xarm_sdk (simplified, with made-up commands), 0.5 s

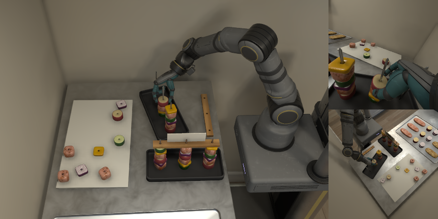R 450 -136 82, 2 50 -87, 100 -5 0, 22, tips 12 15 104, 13 62 105, 5 37 53. Base. Camera 486 774 1055, -3 -66 -75, -100 3 1
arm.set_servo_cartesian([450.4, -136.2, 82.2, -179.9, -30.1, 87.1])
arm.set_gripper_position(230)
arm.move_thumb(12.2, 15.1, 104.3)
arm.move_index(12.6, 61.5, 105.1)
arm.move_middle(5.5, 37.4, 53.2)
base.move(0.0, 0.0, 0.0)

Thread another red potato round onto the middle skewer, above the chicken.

arm.set_servo_cartesian([450.7, -136.9, 79.5, -179.9, -30.0, 87.1])
arm.set_gripper_position(85)
arm.move_thumb(12.2, 14.1, 104.3)
arm.move_index(12.6, 60.5, 105.1)
arm.move_middle(5.5, 37.0, 53.4)
base.move(0.1, -0.1, 0.0)
